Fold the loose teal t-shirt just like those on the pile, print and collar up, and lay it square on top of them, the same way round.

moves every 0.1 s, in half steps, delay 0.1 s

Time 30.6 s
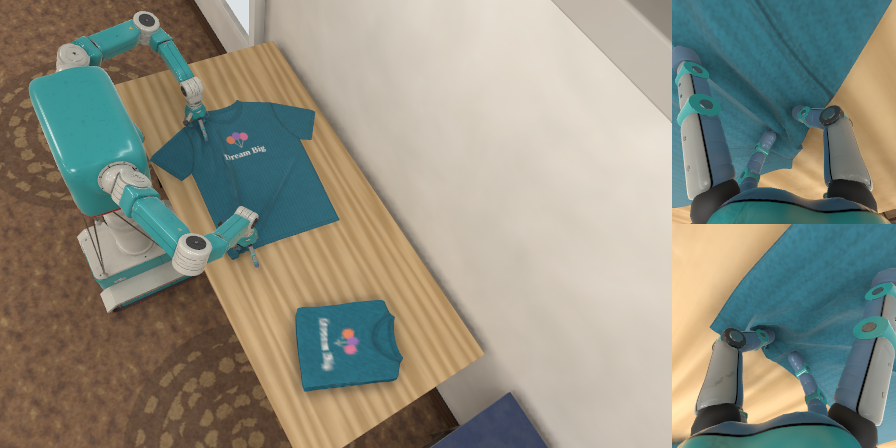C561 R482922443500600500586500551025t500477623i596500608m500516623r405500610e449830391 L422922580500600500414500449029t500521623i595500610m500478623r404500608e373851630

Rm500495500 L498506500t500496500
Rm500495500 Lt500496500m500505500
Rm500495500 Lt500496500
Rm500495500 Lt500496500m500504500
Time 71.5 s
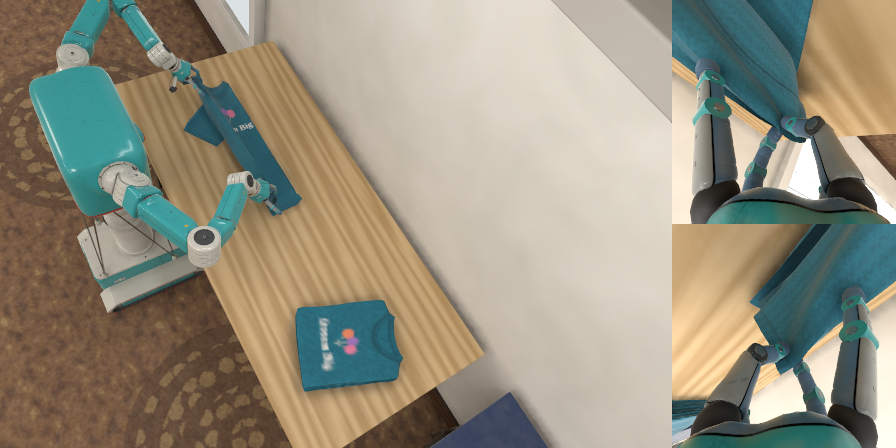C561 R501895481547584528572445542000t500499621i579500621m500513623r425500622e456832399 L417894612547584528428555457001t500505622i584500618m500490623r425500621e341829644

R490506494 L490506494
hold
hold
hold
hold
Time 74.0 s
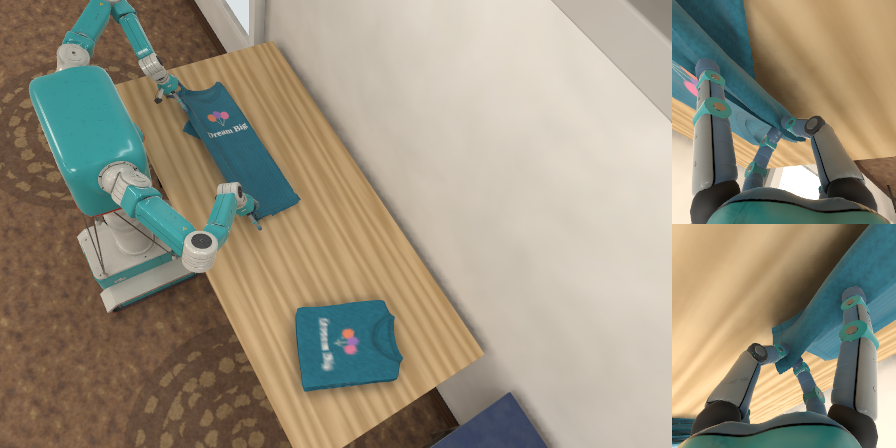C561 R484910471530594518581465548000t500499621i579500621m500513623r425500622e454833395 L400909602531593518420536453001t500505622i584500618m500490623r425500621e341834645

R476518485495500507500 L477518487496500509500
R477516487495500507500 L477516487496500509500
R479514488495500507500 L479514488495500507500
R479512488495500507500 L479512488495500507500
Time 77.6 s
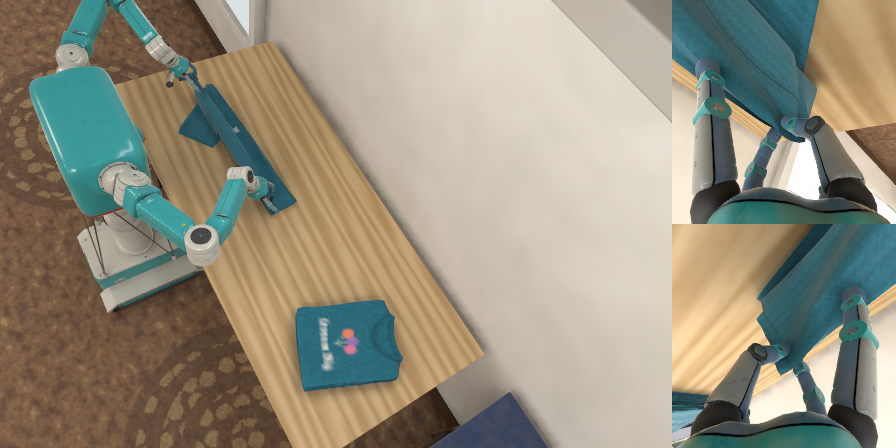C561 R500888480542587525575451544000t500499621i579500621m500513623r425500622e456829399 L416887611542587525425549456001t500505622i584500618m500490623r425500621e339824643

R537460520505500493500 L538460522505500493500
R537460520503500495500 L540460524503500493500
R538460522503502495500 L543460525503500495500
R540460524503502495500 L543462525503500495500
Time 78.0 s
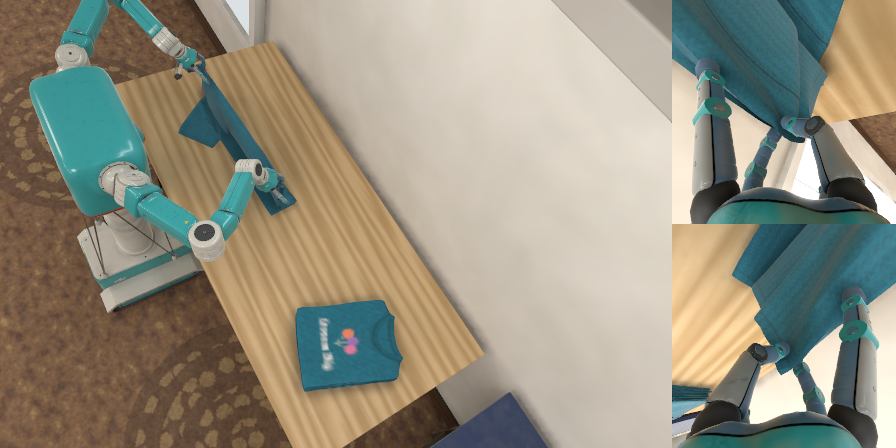C561 R508879485546585527573447543000t500499621i579500621m500513623r425500622e459829403 L425879616547584527428554457001t500505622i584500618m500490623r425500621e341822642

R540460524503500495500 L543462525503500495500e517486492
R540462524503500493500 L543464525503500495500
R540466522 L544466525503498495500
R542470521503500495500 L545470527503498495500
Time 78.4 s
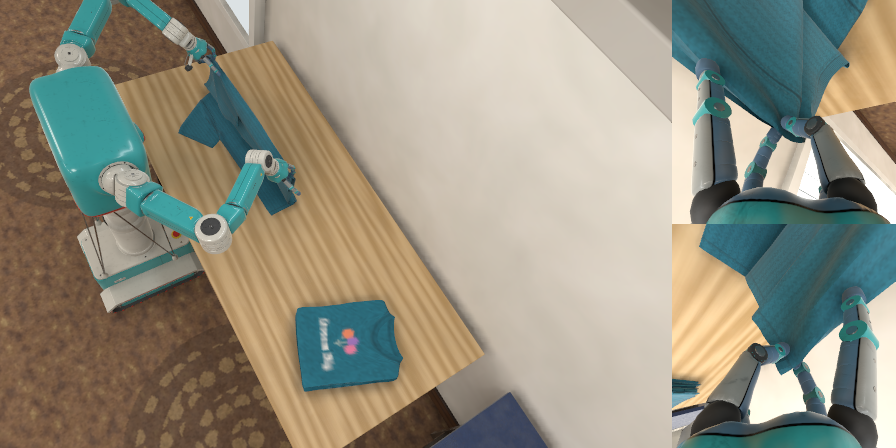C561 R517871490549582529571443542000t500499621i579500621m500513623r425500622e463829409 L435871622549582529429557458001t500505622i584500618m500490623r425500621e345819641

R540474524503500495500 L545474527503500495500
R538480522501500496500e515498531 L544478525
R538484522501500496500 L545482527503500495500
R537488520503500495500 L545486527503500495500
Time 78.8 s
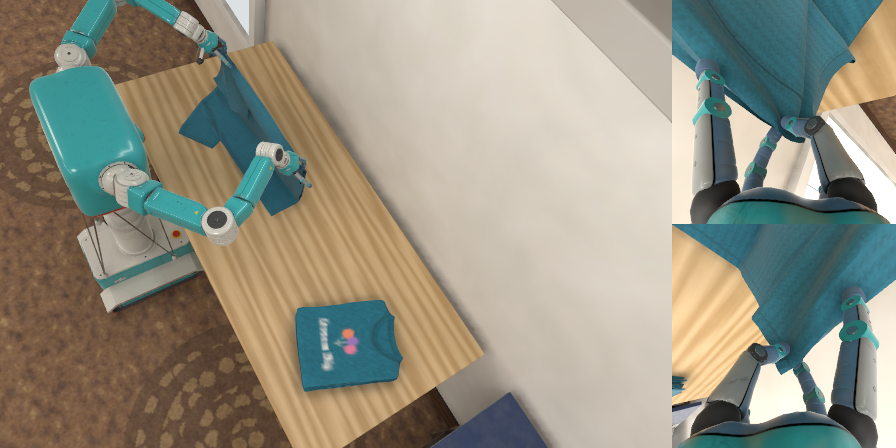C561 R527866496551580530569441541000t500499621i579500621m500513623r425500622e467829416 L445866629551580530431560459001t500505622i584500618m500490623r425500621e351819639

R535490521503500495500 L544488525503500495500
R535488521503500495500 L543486525503500495500
R533488519503500495500 L543488525
R531492518 L542490523503500495500
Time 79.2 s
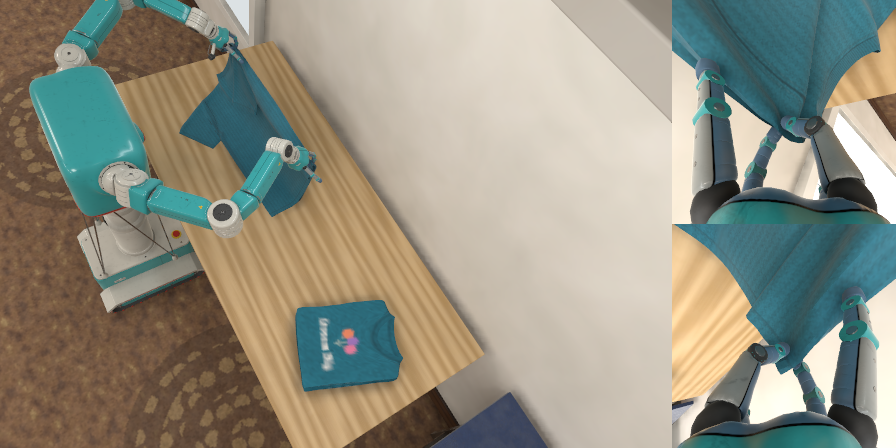C561 R535864501553578532567438540000t500499621i579500621m500513623r425500622e469831423 L455863635554578532433563460001t500505622i584500618m500490623r425500621e357820637

R531494518501500496500 L540490522
R531492518503500495500 L538492524
R528492516 L536492523502500498500
R526494515502500498500 L535494519503500495500
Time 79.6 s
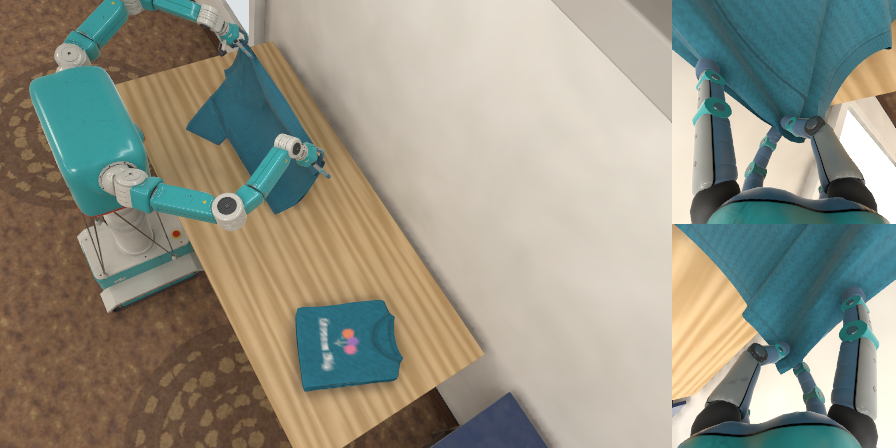C561 R543863505555576533566436539000t500499621i579500621m500513623r425500622e472832429 L465862640555577532434564461001t500505622i584500618m500490623r425500621e364822634

R523496513501500496500 L533494519
R521496512 L531496518502500498500
R519496510502500498500 L528496516502500498500
R510496506 L514496509
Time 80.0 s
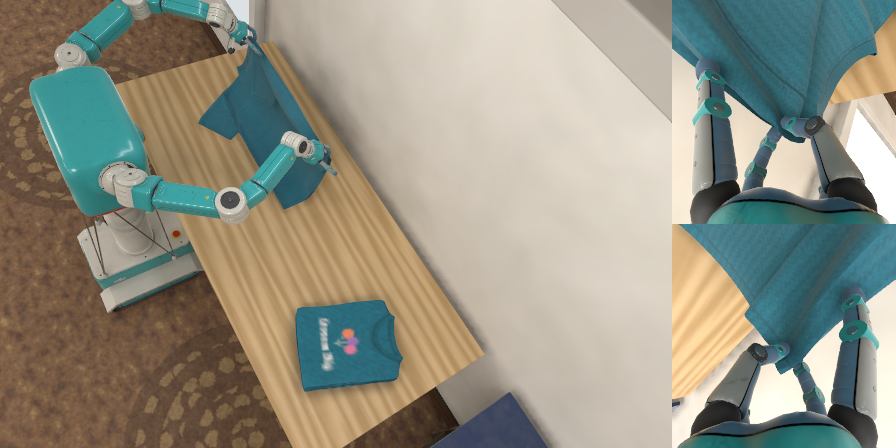C561 R549863508557575533565434539000t500499621i579500621m500513623r425500622e473833435 L473861645557575533435566462001t500505622i584500618m500490623r425500621e370824631

R502496502 L502496502
hold
hold
hold
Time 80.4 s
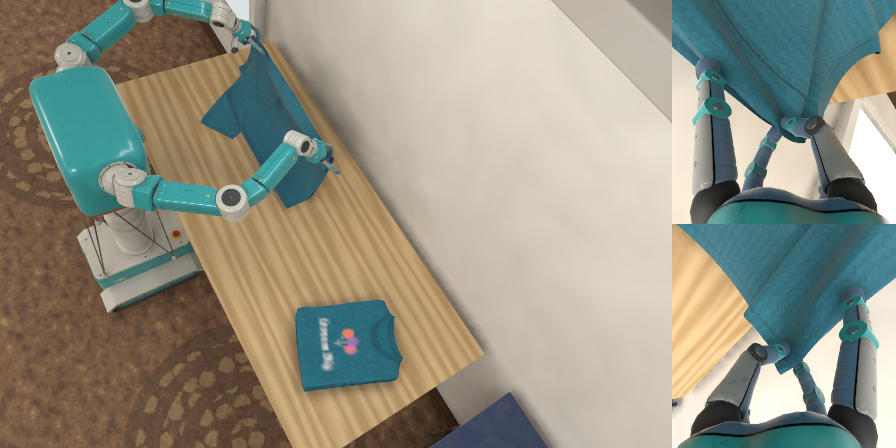C561 R550863510557575534564434538000t500499621i579500621m500513623r425500622e473833437 L475861646557575534436567462001t500505622i584500618m500490623r425500621e372824629

L498496500
hold
hold
hold
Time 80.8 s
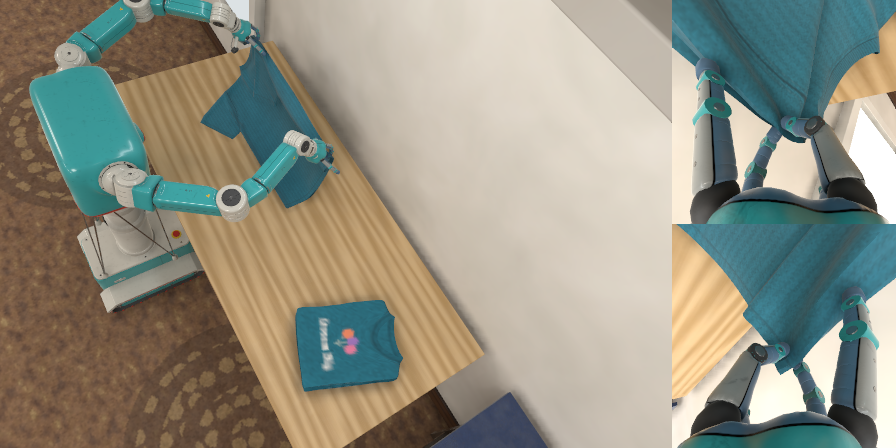C561 R550863510557575534564434538000t500499621i579500621m500513623r425500622e473833437 L475861646557575534436567462001t500505622i584500618m500490623r425500621e372824629

hold
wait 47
R493492495 L490488494
R486488491 L481482490
R483486487 L475478487
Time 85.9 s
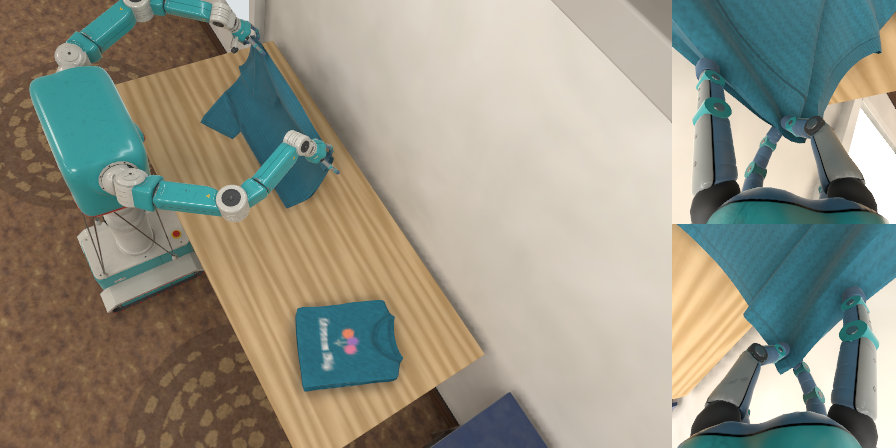C561 R550863509557575534564434538000t500500621i579500621m500513623r425500622e473833436 L474861646557575534436567462001t500505622i584500618m500490623r425500621e371824630

R483488487 L474478485
R481492490498500502500e494490483 L472480486498500502500
R479494486e493486479 L470484484
R474494485e495494477 L465486481
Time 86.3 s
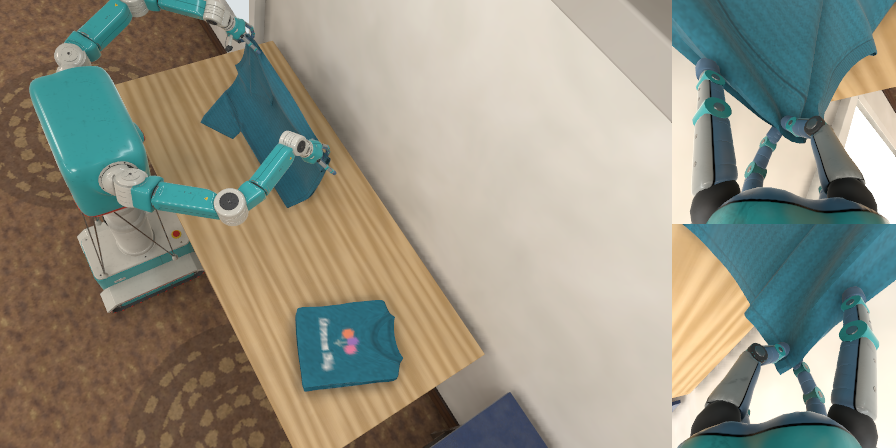C561 R546861507557575533565434539000t500500621i579500621m500513623r425500622e472831432 L469857643557575533435566462001t500505622i584500618m500490623r425500621e367821632

R472494484500500502500e492494473 L463488480
R469498482498500502500e492498473 L463490480498498502500
R469500482498500502500e492498473 L463494480
R471504482 L465496479498500502500
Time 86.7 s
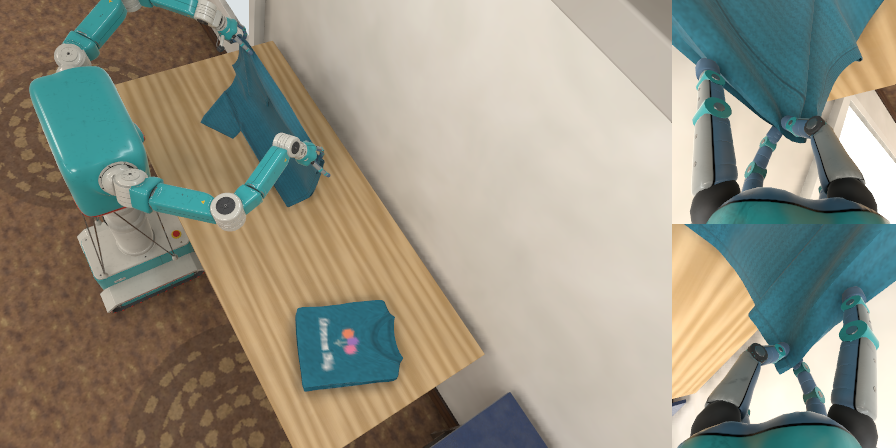C561 R540861504556576533566435539000t500500621i579500621m500513623r425500622e471830427 L461855638556576533435565461001t500505622i584500618m500490623r425500621e361819635

R469510482498500502500 L465506481
R469516482 L467516483
R472520484498500502500 L472522484498500502500
R474526483 L472526484
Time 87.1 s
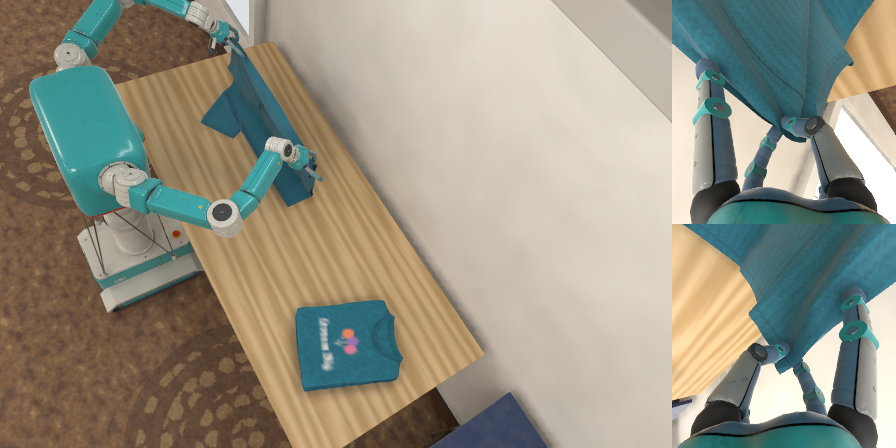C561 R534864500555577532567437539000t500499621i579500621m500513623r425500622e469830421 L454857634555577533434564461001t500505622i584500618m500490623r425500621e356818637

R474528483 L472528484
R472530484498500502500 L472530484498500502500
R471530482 L472530484e485500505
R474528483 L472528486e485502505
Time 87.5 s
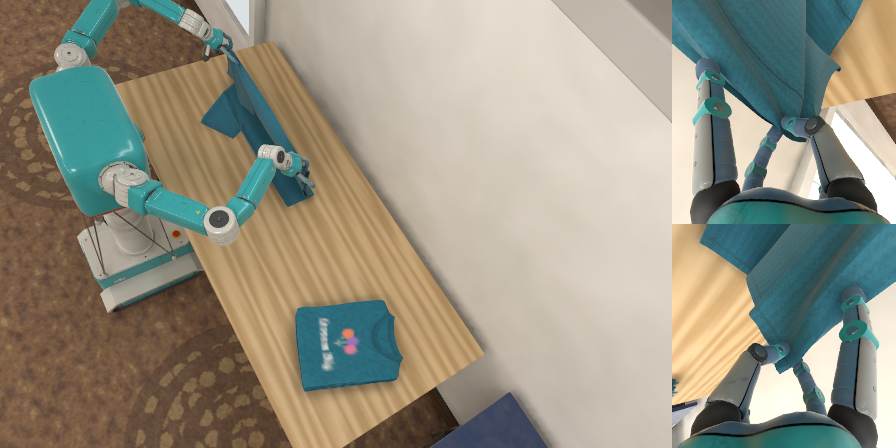C561 R528871497554578531567438540000t500499621i579500621m500513623r425500622e467831416 L448864631554578532433562460001t500505622i584500618m500490623r425500621e352820639

R474524483500500502500 L474524485
R474522485 L474524485498500502500
R477520487 L476520485
R479520486498500500500 L477520487
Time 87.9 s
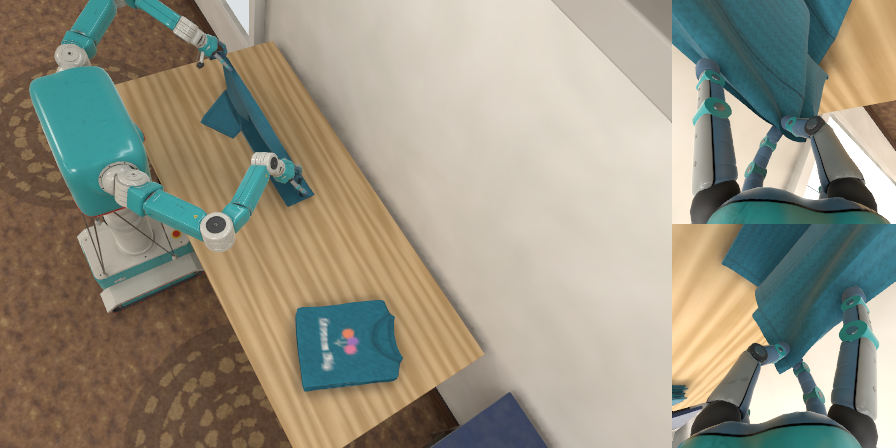C561 R522877493553579531568439540000t500499621i579500621m500513623r425500622e465833411 L443871627553579531432561460001t500505622i584500618m500490623r425500621e350821640

R479520488 L477518489
R481518488 L479516490
R483514487500500502500 L481514490
R483514489 L484514491498500500500
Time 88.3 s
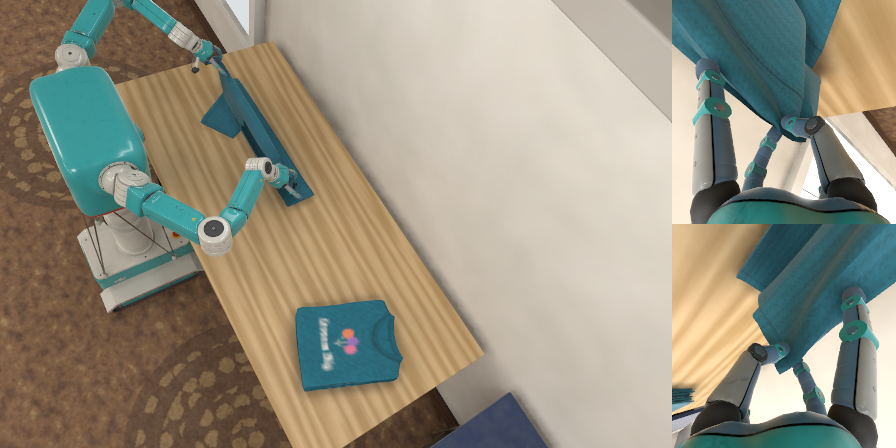C561 R518882491553579531568439540000t500499621i579500621m500513623r425500622e463834408 L439875625552579531432561460001t500505622i584500618m500490623r425500621e347822641

R486512491 L486512491
hold
L496498499
R498498498
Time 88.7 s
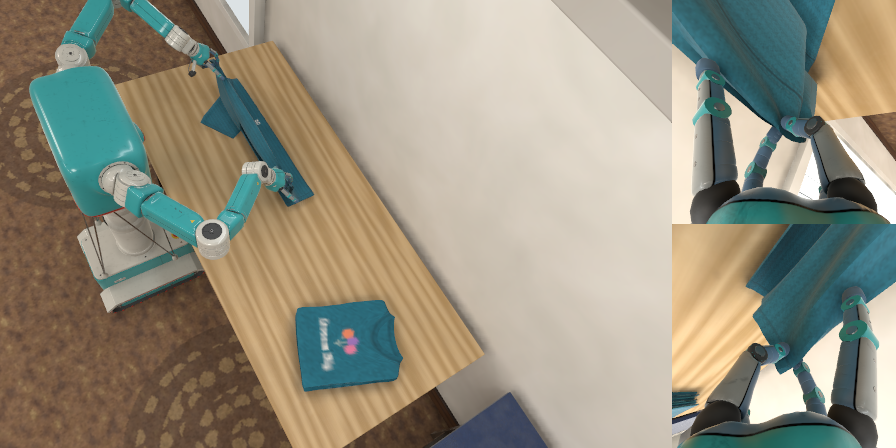C561 R516885489552580531569440541000t500499621i579500621m500513623r425500622e462834406 L436878623552580531432560459001t500505622i584500618m500490623r425500621e346823642

hold
hold
hold
hold
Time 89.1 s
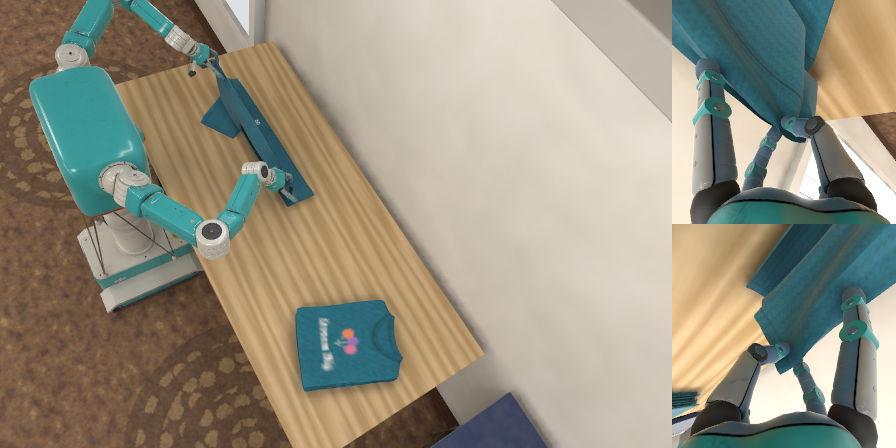C561 R515885489552580531569440541000t500499621i579500621m500513623r425500622e462834406 L436878623552580531432560459001t500505622i584500618m500490623r425500621e346823642

hold
hold
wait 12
R493496495 L493498495
R486496491498500500500 L486500493500500502500
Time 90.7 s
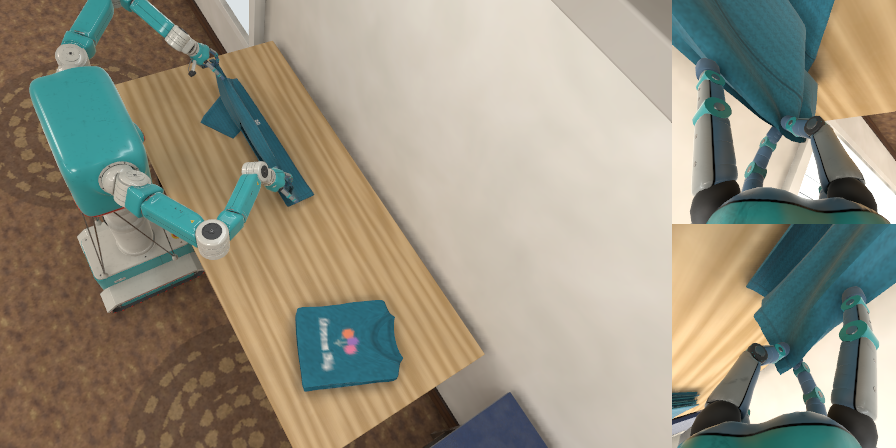C561 R515885489552580531569440541000t500499621i579500621m500513623r425500622e462834406 L436878623552580531432560459001t500505622i584500618m500490623r425500621e346823642

R479498488 L482498492
R477498487e489484486 L481498490
R479496486500500502500e489486486 L481500488
R479496486 L479500488498500500500
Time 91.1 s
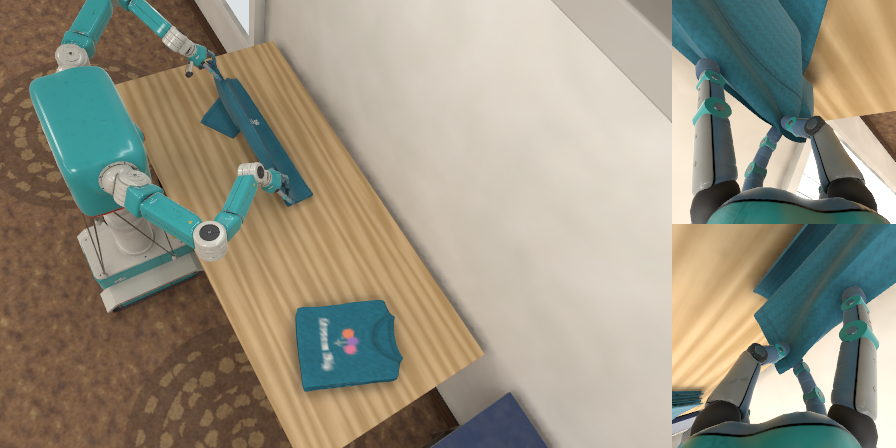C561 R512885487552580530569440541000t500499621i579500621m500513623r425500622e460832404 L433879622551580531431560459001t500505622i584500618m500490623r425500621e345823642

R479500486 L481500490
R484496491 L486498493
R491496496498500500500 L491498496500500502500
hold
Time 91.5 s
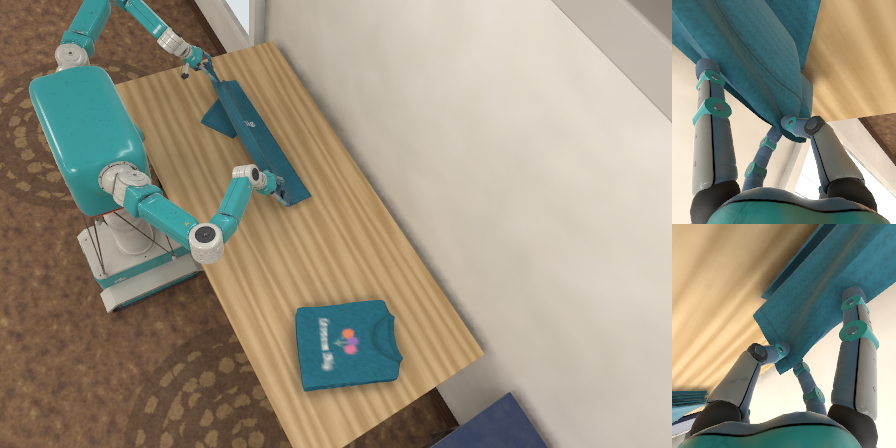C561 R508885485551581530569441541000t500499621i579500621m500513623r425500622e458831401 L429879619551580530431559459001t500505622i584500618m500490623r425500621e343823642

hold
R500496498
hold
hold
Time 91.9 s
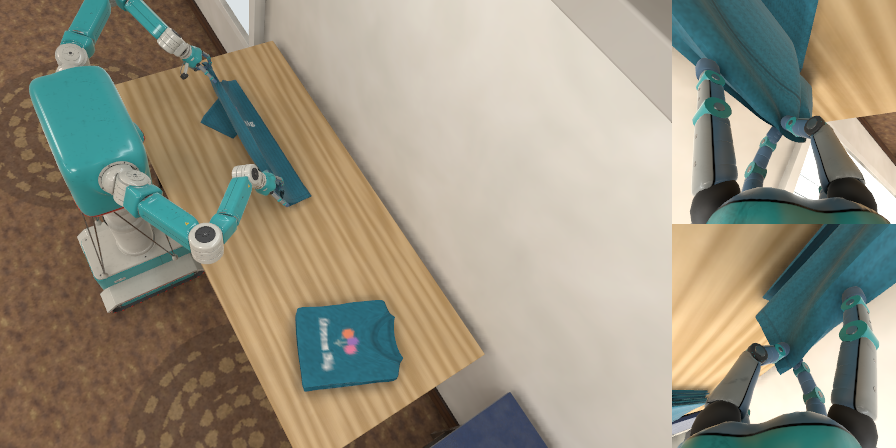C561 R507885484551581530570441542000t500499621i579500621m500513623r425500622e458831401 L429880619550581530430559459001t500505622i584500618m500490623r425500621e343823642

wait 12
R495504497 L493506495
R490510494500500502500 L486514493498500500500
R488512490 L483518489498500502500
R486514491498502502500 L481518490498500502500
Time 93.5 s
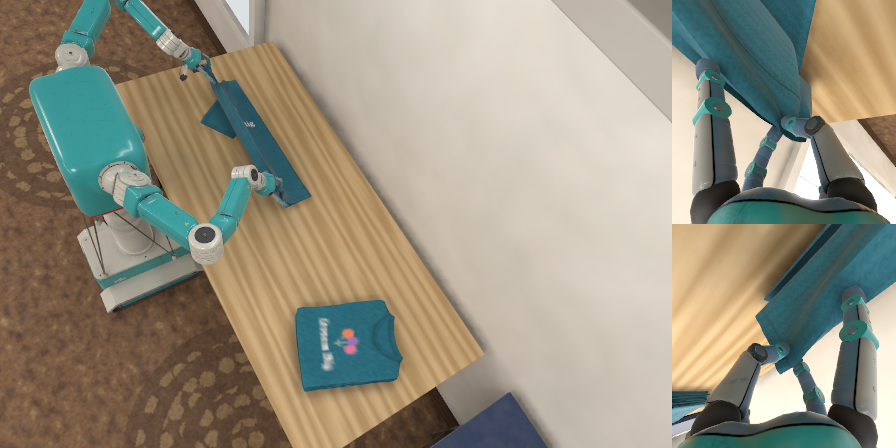C561 R506886484550581530570442542000t500499621i579500621m500513623r425500622e458831400 L428882618550581529430558458001t500505622i584500618m500490623r425500621e343823643

R486516491 L479522488498500502500
R484516491498500502500 L477524489497500505500
R481518490498500502500 L477526487497500505500
R481520488499500504500 L476526485497500505500
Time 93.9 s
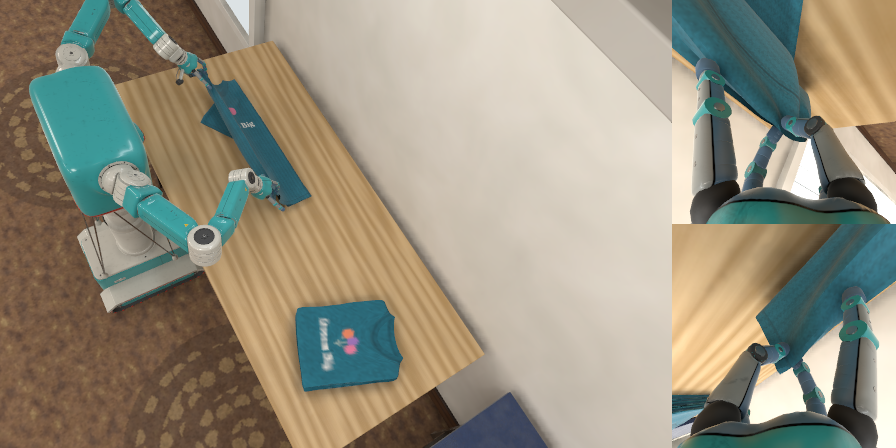C561 R503890482549582529571443542000t500499621i579500621m500513623r425500622e457831399 L424887616548583528429556458001t500505622i584500618m500490623r425500621e342825643

R479520486497500505500 L474526485497500505500
R479520486497500505500 L474526485497500505500
R479522486497500505500 L472528484497500507500
R476524485497500505500 L471528482495500507500
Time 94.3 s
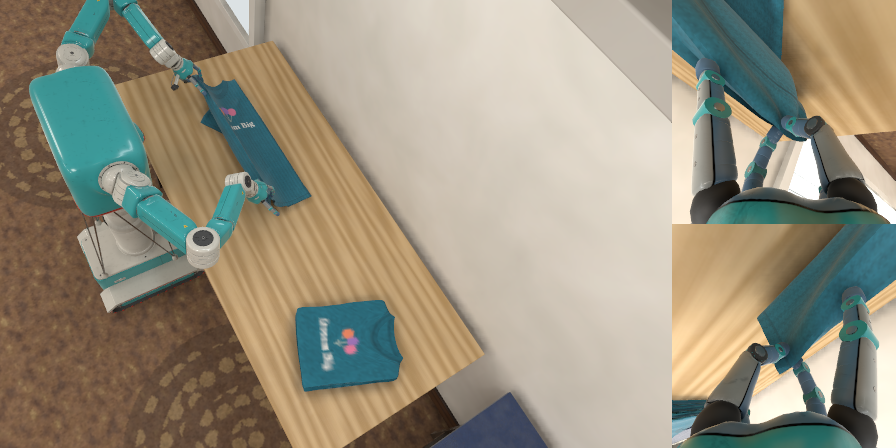C561 R499896479546584527573447543000t500499621i579500621m500513623r425500622e456832398 L418894613545585526427552456001t500505622i584500618m500490623r425500621e342828644

R474524485497500505500 L472528484495500507500
R472524484495500507500 L470528484495500507500e500506500
R472524484495500507500 L470526484496500509500
R473524481495500507500 L469524482494500510500
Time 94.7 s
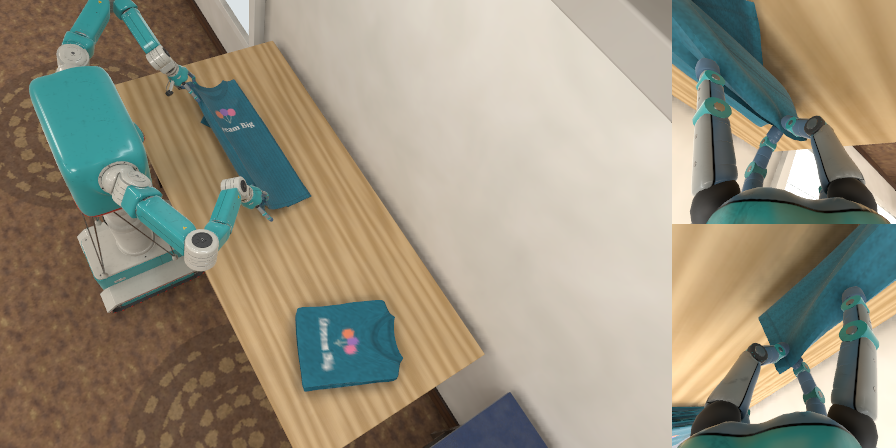C561 R493901476542587525575451544000t500499621i579500621m500513623r425500622e454833396 L412901609540589523424546455001t500505622i584500618m500490623r425500621e342831644

R471522482496500509500 L469526482494500510500
R469522482494500510500 L470524484494500512500
R469522482494500510500e497496497 L472522484494500512500
R469522482494500510500 L471522482494500510500
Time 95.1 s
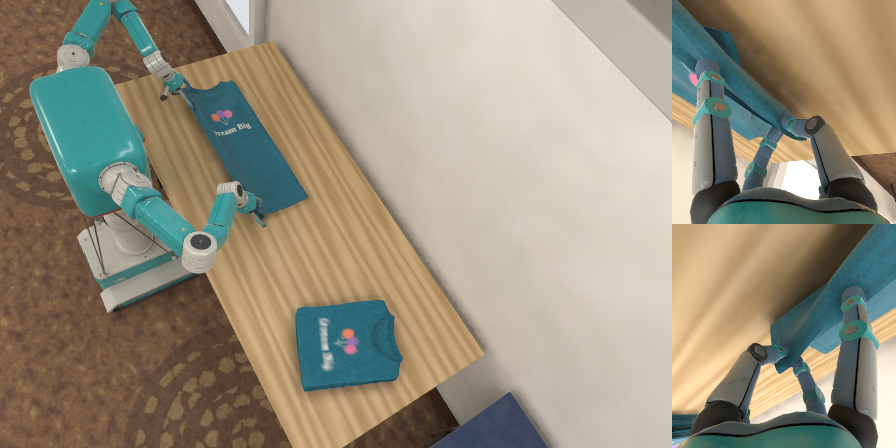C561 R487907472537591521578457546000t500499621i579500621m500513623r425500622e453834395 L405907605533592520421538453001t500505622i584500618m500490623r425500621e342833644

R472520484496500509500 L470520484494500510500
R472520484496500509500 L472520484494500510500
R472518484494500510500 L472518484494500510500
R474516483494500510500 L472516484496500509500
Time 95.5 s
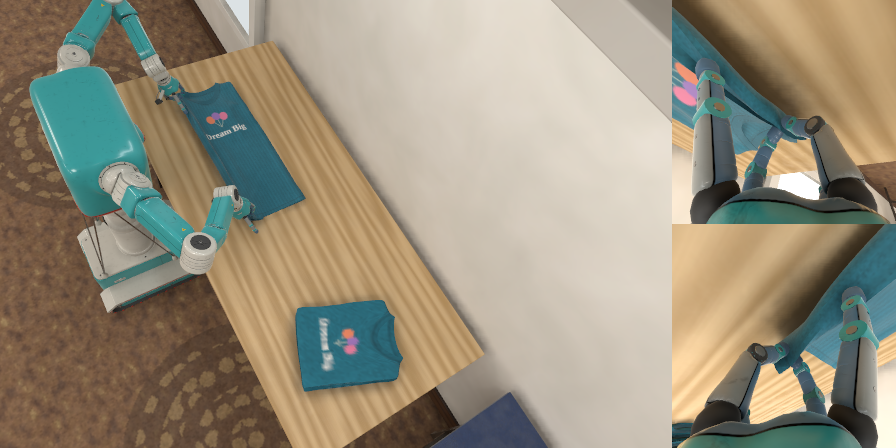C561 R481913469530594518581465547000t500499621i579500621m500513623r425500622e453834394 L399912602526595515418530451001t500505622i584500618m500490623r425500621e342835644

R474514485494500510500 L474514485495500507500
R476512485496500509500 L477514487495500507500
R479512486495500507500 L477512489495500507500
R479510486495500507500 L479510488495500507500
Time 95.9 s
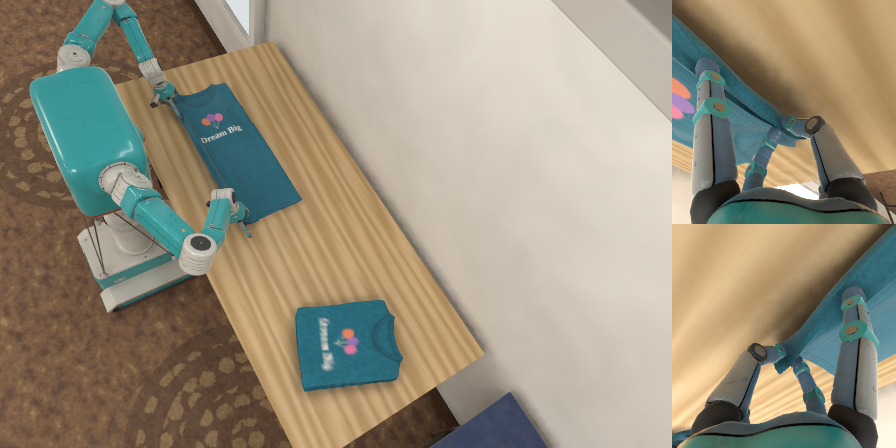C561 R475916465523596514583473549000t500499621i579500621m500513623r425500622e452834393 L394916598520597512416523450001t500505622i584500618m500491622r425500621e342838645

R479508490495500507500 L481508488497500507500
R484506491495500507500 L481508490497500505500
R490502494 L488504494
hold
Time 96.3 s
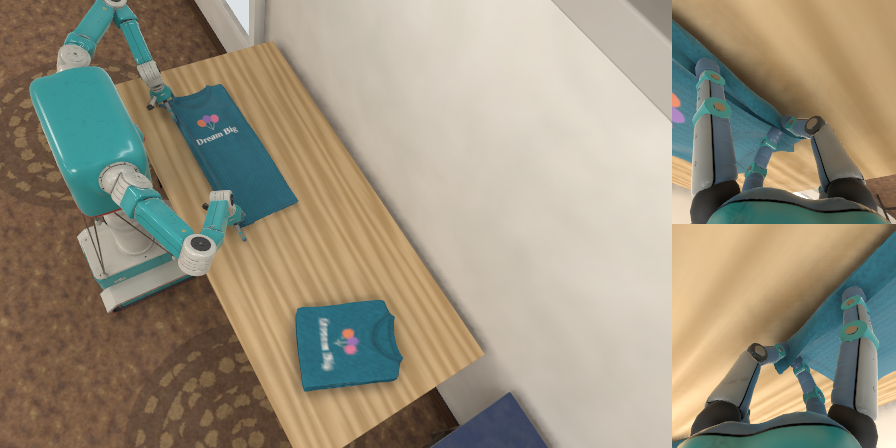C561 R471919463518598511584479550000t500499621i579500621m500513623r425500622e452835393 L389919596516598509415518450001t500505622i584500618m500491622r425500621e341839645

L500498500500500502500
R500498498 L500498500
hold
Rt500522481m500465471 Lm500534470
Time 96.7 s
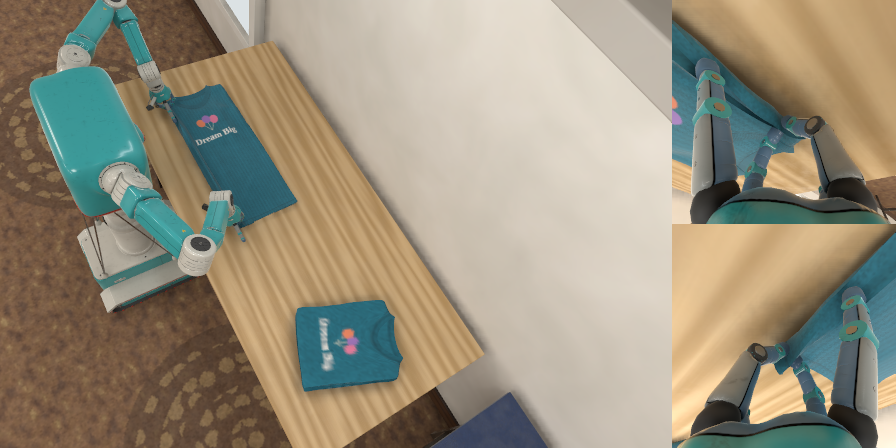C561 R471919463518598510584479550000t500499621i579500621m500513623r425500622e452835393 L389919595515599509415517450001t500505622i584500618m500491622r425500621e342840645

Rt500514488i504500497m500472480r494500497 Lt500483487i504500497m500527480r495500498
Rt500498497i509500494m500488493r487500493 Lt500498496i507500495m500510494r489500494
Rt500487501i515500489m500502500r484500490 Lt500509500i512500491m500496500r485500491
Rt500486502i515500490m500504501r486500490 Lt500510501m500493501
Rt500487503m500506502r490500492 Lt500509502m500491502r491500493
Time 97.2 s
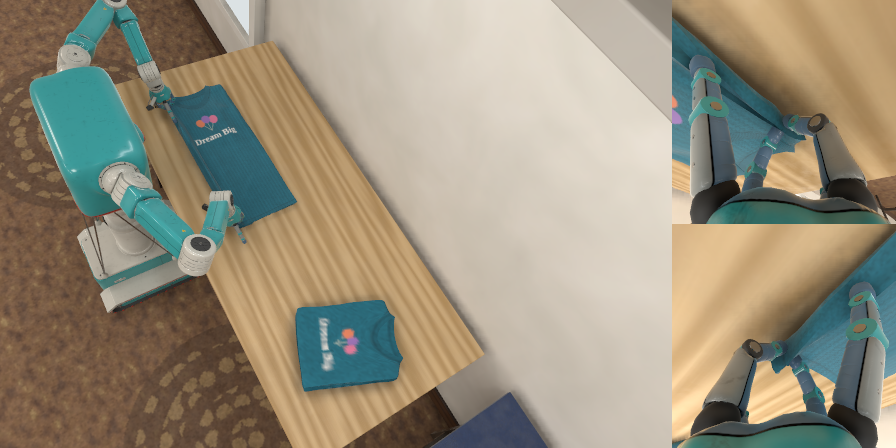C561 R471919463518598510584479550003t500494621i586500616m500511622r414500617e452835393 L389919595515599509415517450005t500509622i589500615m500491622r415500617e342840645

Rt500495501i504500497 Lt500504501m500494501r494500495
Ri502500499m500502500 Lt500501500i503500497m500498500
Rt500497500m500504500r498500499 L498496498t500503500m500496500r498500499
R493500497497500505500t500489500m500512500 L493498495498500502500t500512500m500488500
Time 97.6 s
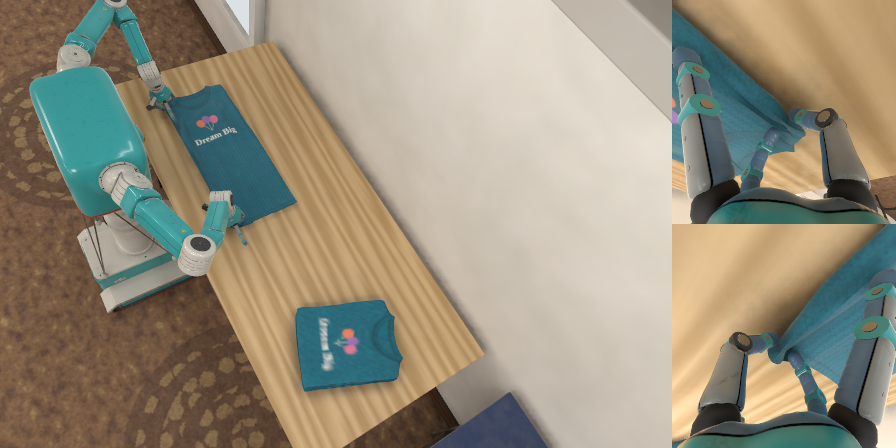C561 R471919463518598510584479550020t500483623i596500609m500516623r405500609e452835393 L389919596515599509415517450020t500517623i594500610m500483623r407500610e342840645

R488502494494500510500t500481500m500520500 L488500494495500507500t500519500i503500497m500480500r499500499
R488500494496500509500t500481500i501500499m500520500 L488502494495500507500t500519500m500480500r499500499
R490498494497500507500 L490500494497500507500
R490498494495500505500 L490498494497500505500
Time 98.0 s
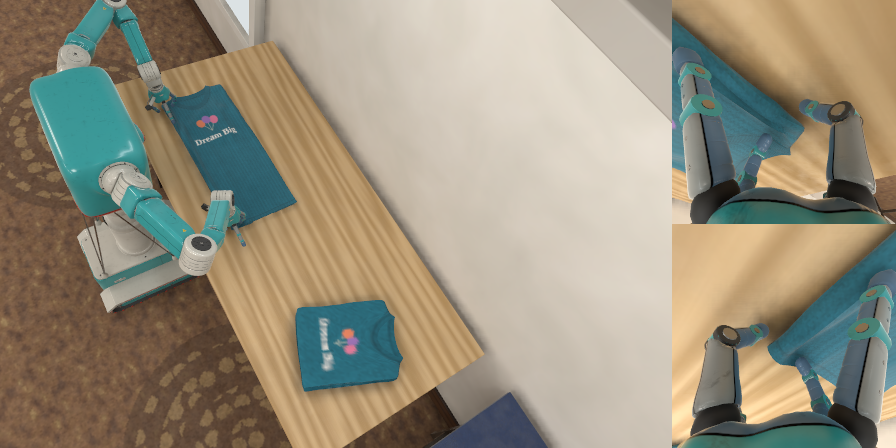C561 R469920462513599508585485550053t500466623i595500610m500532623r403500608e452835394 L387920595511599507415513449053t500534623i594500611m500467623r405500609e342840645

R493498495495500505500 L493496495497500505500
R493498497497500507500 L493498495497500505500
R493498495497500507500 L493498495497502505500
R493496495497500505500 L491498496497502505500
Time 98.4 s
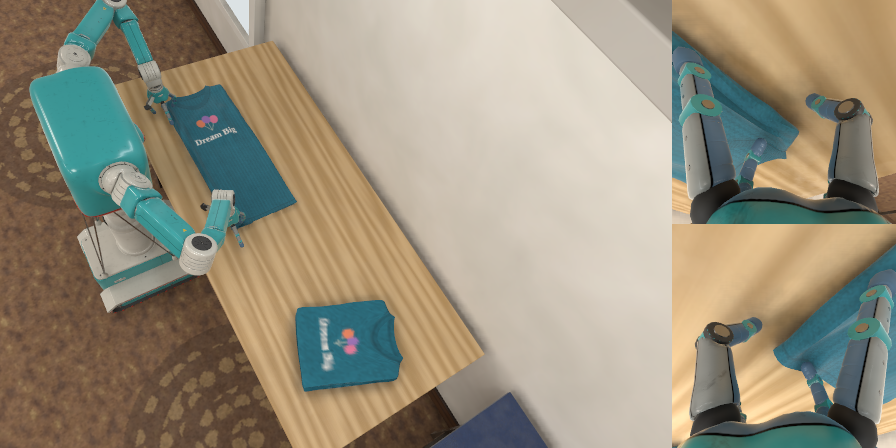C561 R467920461508600505586491551065t500460623i595500610m500539623r404500608e453835394 L386920593507600504414508449066t500540623i594500610m500460623r404500609e342839645

R493496495497500505500 L491498496497500505500
R491498496497500507500 L493498495497500505500
R493498495495500507500 L493498495497500505500
R493498495495500505500 L493496495497500505500
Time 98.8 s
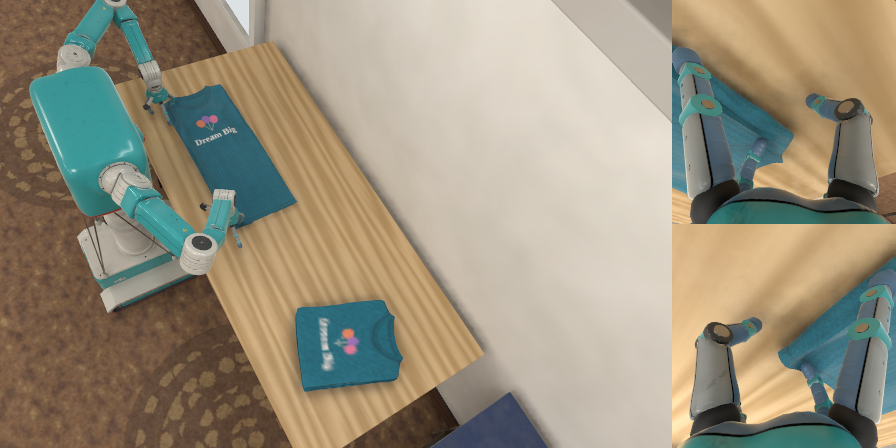C561 R465920460504600502586496551065t500460623i595500610m500539623r404500608e453835394 L384920592504600502414504449066t500540623i594500610m500460623r404500609e342839645

R491496496497500505500 L493496495497500505500
R488490494 L490490494
R490482492 L488482494
R490472494 L489472496e496476499
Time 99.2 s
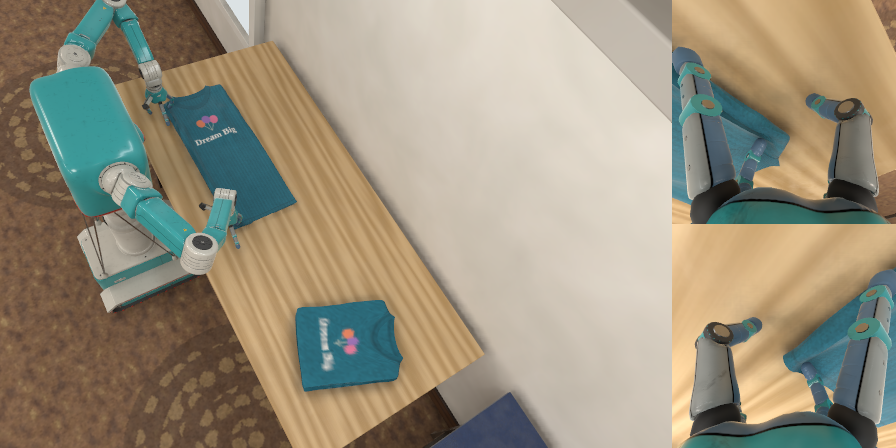C561 R464919459500600500586500551065t500460623i595500610m500539623r404500608e453835394 L382919591500600500414500449066t500540623i594500610m500460623r404500609e341839645

R495464497 L493464497e496472501
R500458500 L500458500
R505456503 L505456503
R512454506 L510456508
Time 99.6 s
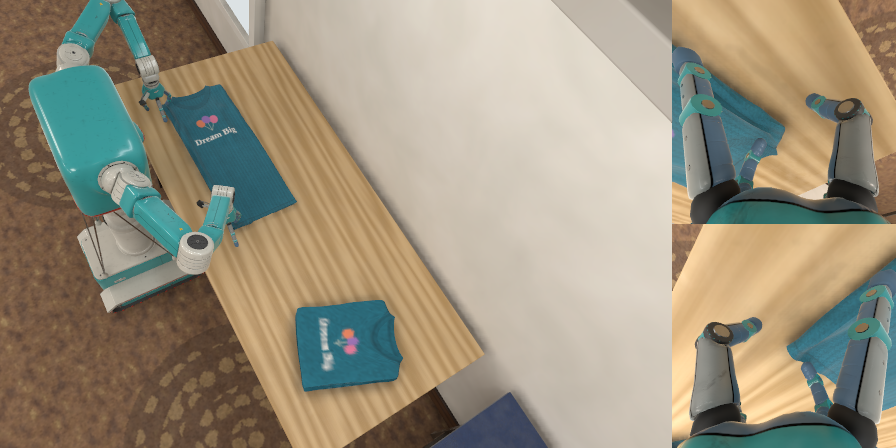C561 R463912458500600500586500551065t500460623i595500610m500539623r404500608e451830393 L381912591501600500414500449066t500540623i594500610m500460623r404500609e340833645

R514458507 L512460508502500502500
R508474507 L507476505
L502490502500500500500
hold
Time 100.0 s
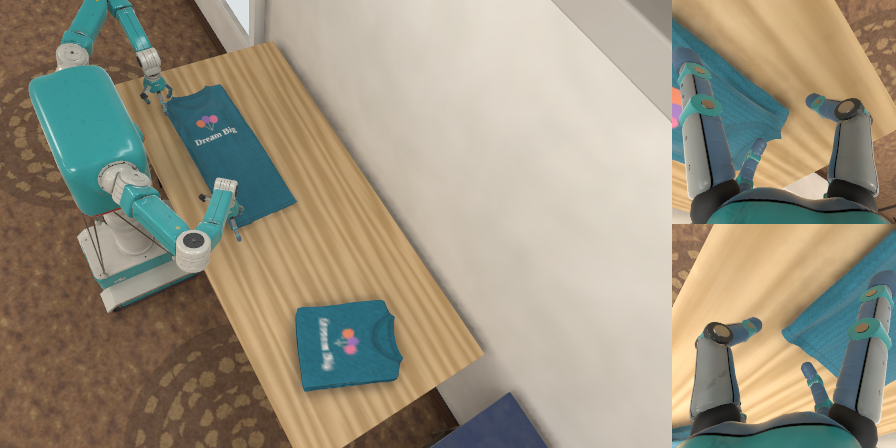C561 R465904459500600500586500551065t500460623i595500610m500539623r404500608e450827393 L383904592500600500414500449066t500540623i594500610m500460623r404500609e339828644

hold
R508496507500496500500 L503496495500498500500
R515494513500494500500 L507494492500494500500
R518492518500492500500 L508492492500492500500
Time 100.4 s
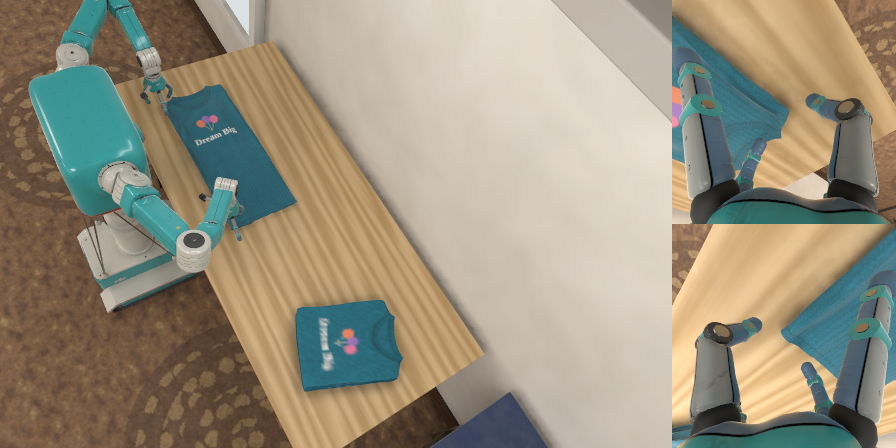C561 R466904460500600500586500552065t500460623i595500610m500539623r404500608e451828393 L384904592500600500414500449066t500540623i594500610m500460623r404500609e339828644

R519492520500492500500 L510492490500492500500
R519494522500490500500 L510492488500490500500
R520494526500490500500 L511492487500488500500
R521492530500488500500 L513492487500488500500
